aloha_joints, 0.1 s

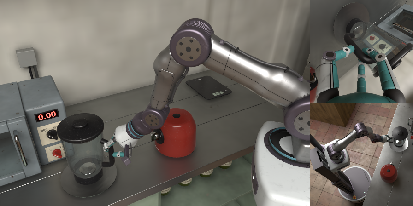R joints 1 58 108 -29 5, 570 -7 173, 67 -1 -74, 73 -10 67, 14, tips 0 -24 121, 7 4 123, -7 4 124. Torso joints 875. Camera 232 593 779, 25 -80 -54, -95 -30 0
[0.015, 1.019, 1.882, -0.502, 0.093, 0.11, 0.000, -0.024, 0.121, 0.007, 0.004, 0.123, -0.007, 0.004, 0.124, 0.875]

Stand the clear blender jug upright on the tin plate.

[0.017, 1.019, 1.889, -0.516, 0.093, 0.09, 0.000, -0.025, 0.121, 0.008, 0.005, 0.123, -0.008, 0.005, 0.124, 0.875]
